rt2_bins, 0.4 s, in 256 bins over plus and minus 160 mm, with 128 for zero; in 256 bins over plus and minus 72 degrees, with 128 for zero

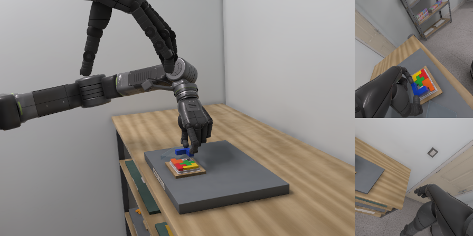R 508 -237 340, 0 0 -100, 100 0 0, 96, tips 15 -12 123, 21 106 124, 4 106 125, -13 107 122, -28 104 102. L 613 173 61, -3 -1 -100, -26 97 0, 21, tips 17 -21 107, 18 -70 108, 6 -45 63, -10 -42 56, -22 -42 51. Camera 562 -812 401, 2 97 -24, 100 -4 -6

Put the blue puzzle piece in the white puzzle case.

0 128 128 128 128 128 128 0 128 128 128 128 128 128 128 128 128 128 128 128 128 128 128 128 128 127 129 128 128 238 128 128 128 128 128 128 128 128 128 128 128 128 128 128 128
